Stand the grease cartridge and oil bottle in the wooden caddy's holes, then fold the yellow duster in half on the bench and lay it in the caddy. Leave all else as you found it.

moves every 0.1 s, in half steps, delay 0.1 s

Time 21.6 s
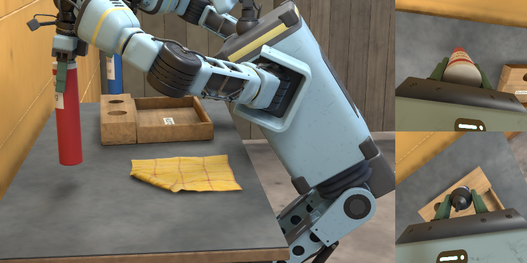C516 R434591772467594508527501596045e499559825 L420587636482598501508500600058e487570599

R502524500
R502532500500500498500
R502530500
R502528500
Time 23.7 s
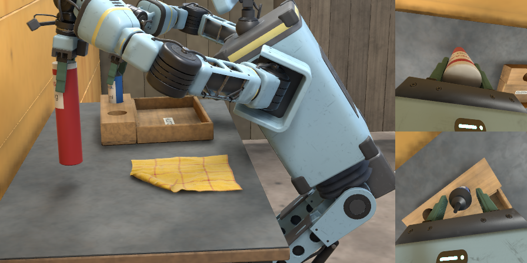C516 R434612772468594508527501596068e498569829 L420587636482598501508500600058e487570599

hold
R500500500
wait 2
R506488500 L503494512500502500500
R510472498 L505492528
R520446495 L511486554500504500500
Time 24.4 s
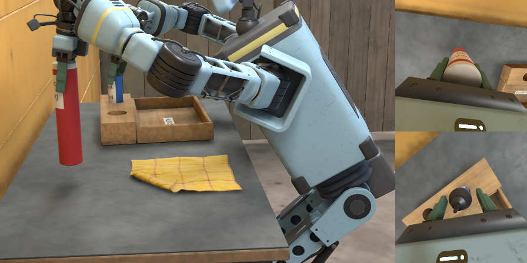C516 R435612772468594508527501596068e498568829 L420587637482598501509500600058e487570599

R526426495 L513482573500504500500
R530418493 L518480591500506500500
R528424497 L519480599500506500500e478474541
R520442507 L519478603500508500500
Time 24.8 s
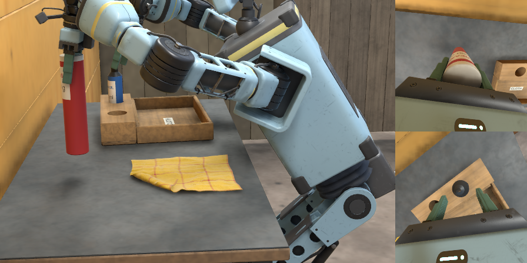C516 R439597771468594508527501596068e500562828 L422584652482598502512500599058e483568605

R517462523 L519476603500506502500
R514482547e529494531 L519478603500506500500
R513490565 L521478605500508500500
R511496560 L521478603500508500500
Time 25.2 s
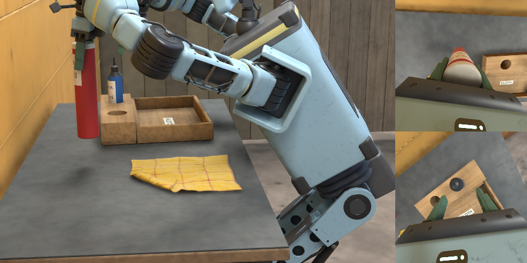C516 R443588774468594508527501596068e505558831 L426581671482598503516500599058e477562617

R508498540 L519478603500506500500e483472569
R503500518 L519480601502506500500e485468575
L519478601500508500500
L519480603500508500500
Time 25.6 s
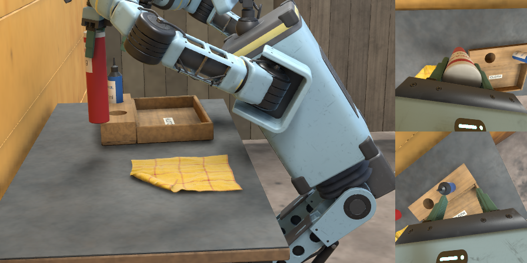C516 R445588785468594508527501596068e509560837 L431576697483598504522500598058e473557632

L519482603500508500500
L519482603500508502500
L521484601e506480588
L518492591500504500500e510484580
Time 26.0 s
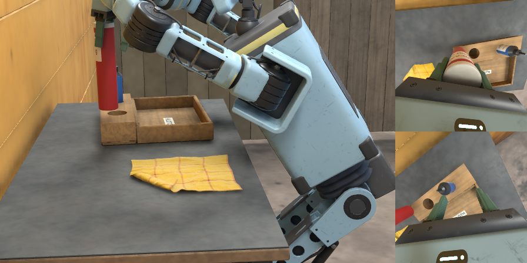C516 R445588785468594508527501596068e509560837 L435573719483598505528500596058e471553651

L516500579502504500500e509492568
L510508552502504500500
L505512524500502500500
L500510506
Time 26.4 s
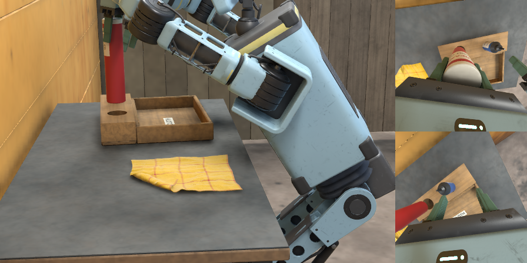C516 R445588785468594508527501596068e509560837 L439573736483598506530499595058e472551666

L500506500
hold
L502498500
hold
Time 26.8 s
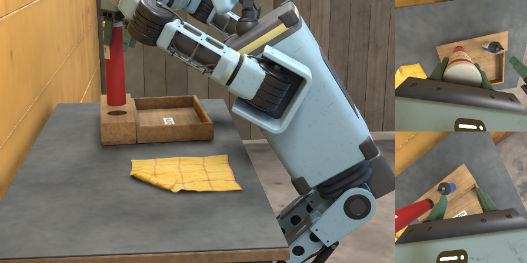C516 R445588785468594508527501596068e509560837 L439576737483598506531500595058e472552666

hold
L502508500
L502520500
L500528500
L500530500
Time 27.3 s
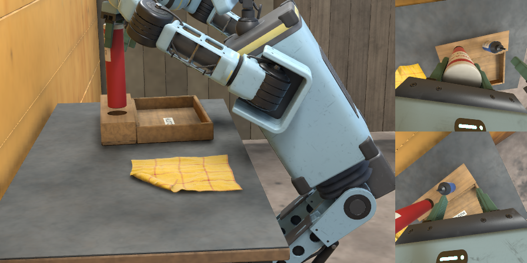C516 R445588785468594508527501596068e509560837 L439577737483598506531500595058e471553665

L502526500
L502520500
L502510500
hold
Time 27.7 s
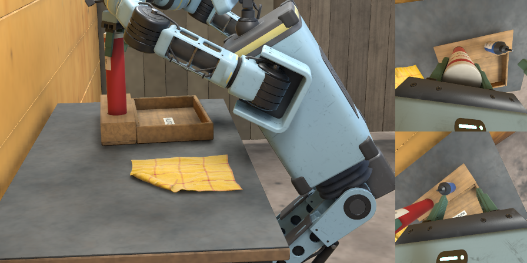C516 R445588785468594508527501596068e509560837 L439584737483598506531500595058e469556664

hold
hold
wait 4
L502510500
L502526500
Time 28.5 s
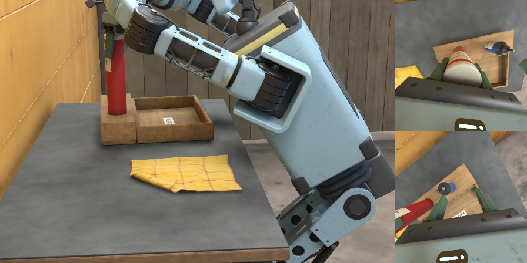C516 R445588785468594508527501596068e509560837 L439585737483598506531500595058e469557663

L502542500e491518486
L500546500e491518486
L500534500e494514492
L502522500500500500522e496510496
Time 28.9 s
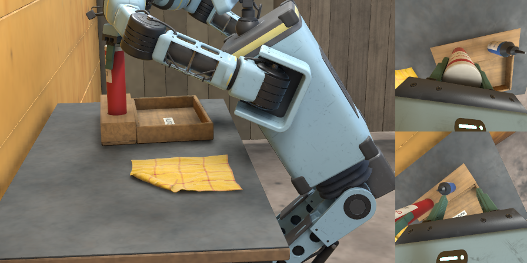C516 R445588785468594508527501596068e509560837 L439594737483598506531499595058e467560661

R502500500 L502510500e498504498
hold
L500504500
hold
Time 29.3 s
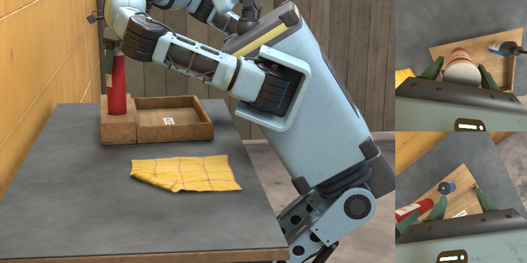C516 R445588785468594508527501596068e509560837 L439596737483598506531499595080e466561660

hold
hold
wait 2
L502486498
L504470498
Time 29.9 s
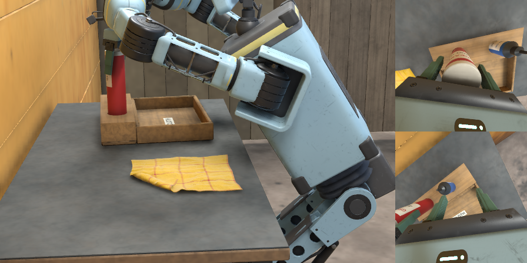C516 R445588785468594508527501596068e509560837 L439597737483598506531499595080e466562660

L510444498
R500500500500500500469 L514428495
R504502496500504500500 L516428493
R510508492498510500500 L516442491500502500460
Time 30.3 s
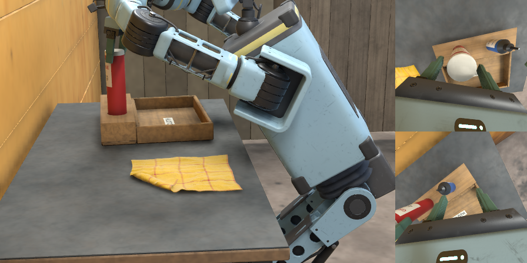C516 R445588785468594508527501596063e509560837 L441586736483598506531499595080e468557662

R515516483496518498500 L521464485498512498460e512478489
R523522477494526496500 L529484479496522498465
R529528469494532496500 L535502468496526500500
R532530466494534496500 L532516458498528500500
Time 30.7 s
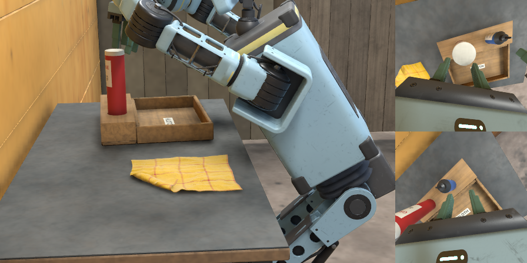C516 R448591782470595510539503592037e508560836 L446577733484599506539501592043e471552660

R532530464492534496500 L522534451498532498500
R530532465492536496500e489496486 L514544447496534498500
R528532465492536496500e489492482 L506540458496534498500
R528530465492536496500 L503532468496536498500
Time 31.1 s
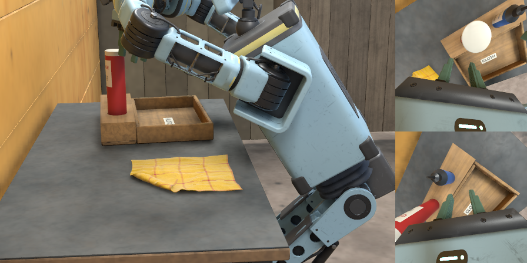C516 R455597774476596512562506578037e506560833 L451583723486599507559502581037e469558647

R528530463492536496500 L501530472496538498500e502508466
R526530463494536496500 L499532470496538498500e506502462
R524530461494536496500 L498534466496536498500e502514464
R522532459492536496500 L498538462494538498500
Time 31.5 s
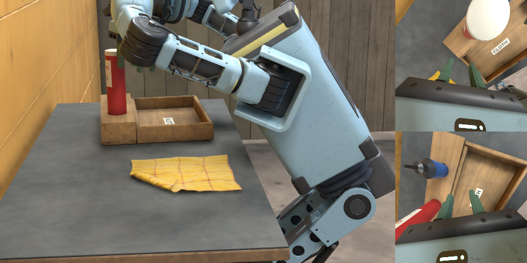C516 R461604766481597513581508558037e503559829 L451590717489599508579504561037e468561639

R522532459492536496500 L496542462494538498500
R520530461492536496500 L494542460496536498500
R520530459492536496500 L494544458496536498500
R518530457492536496500 L496546458496538498500
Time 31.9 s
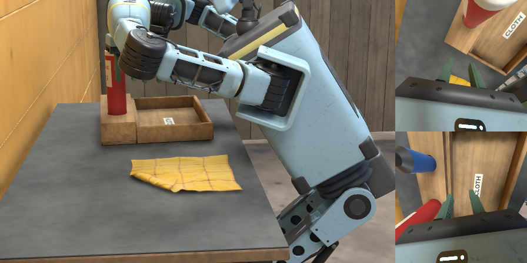C516 R466610759487598512593508537037e498559824 L450598709492599507592504540037e468568631

R516530457492536496500 L494546458496538498500
R516530457492536496500 L494546456496538498500
R514530455494536496500e483500469 L494546456496538498500e510526461
R512530455494536498500e485498469 L494546458496536498500
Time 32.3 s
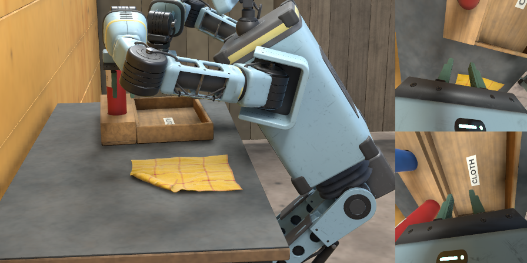C516 R470617748493599509600506507037e494561818 L449609699496600506600504509037e469576623

R510530453492536498500 L494546458496536500500
R510532453492536496500 L496548456494538500500
R510530453492536496500 L494546456494538498500
R508528454492534496500 L494546456496538498500
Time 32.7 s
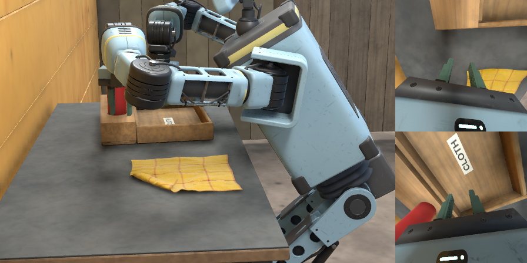C516 R472624738497600506598504479037e490562810 L448619690497600504598503481037e472582615

R506528456492532496500 L494544460496536498500
R506524462494530498500 L496538464496530498500
R505518472496522498500 L497528474498522500500
R501510484498512498500 L497518484498514500500
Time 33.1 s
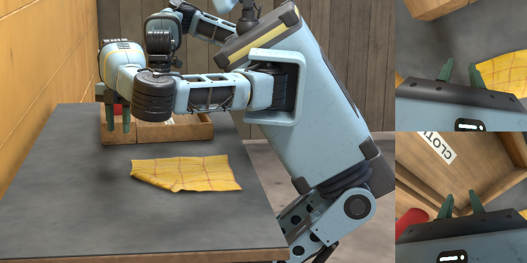C516 R474630729500600501590500456037e487564804 L446629681500600501590501456037e475587609

R502504492498506500500
L500502498500502500500
R500500500
hold
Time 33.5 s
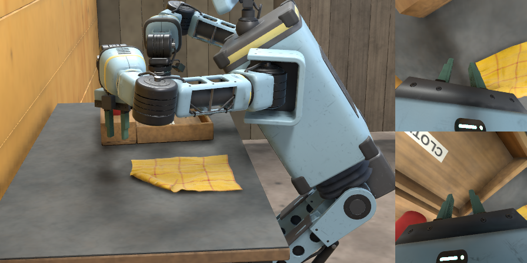C516 R474631727501600500587499450037e486565802 L446631679499600500586501450037e476589608

B499500501
B497500507
B492500519
B487501533
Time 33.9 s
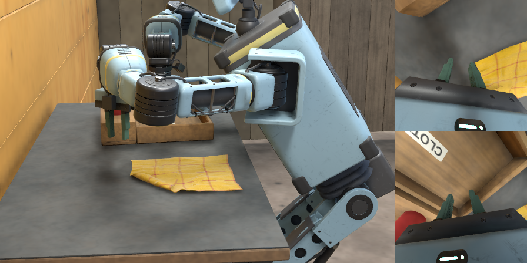C516 R474631726501600500587499451037e486565801 L447631678499600501587501450037e478589607

B481501545
B477500556
B473499564
B471499570
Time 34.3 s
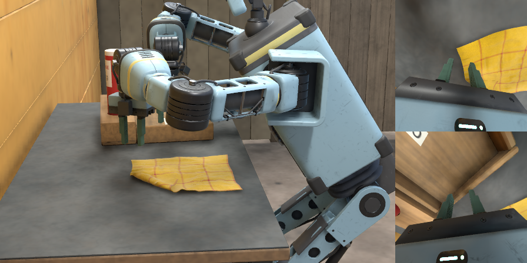C516 R481631712501600500593499463037e483565789 L460631661499600501593501462037e500589594

B470500574
B470500575
B470500573
B472499568
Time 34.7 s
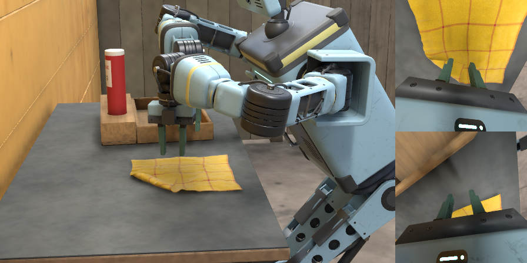C516 R497631691501600500599499484037e482565766 L488631637499600501599501483037e541589580

B475499561
B479500552
B484501540
B489500528
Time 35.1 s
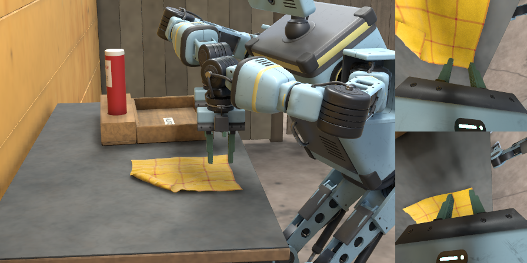C516 R514631677500600500600500502037e485565748 L515631622499600500600501502037e578589576

B494500514
hold
hold
hold
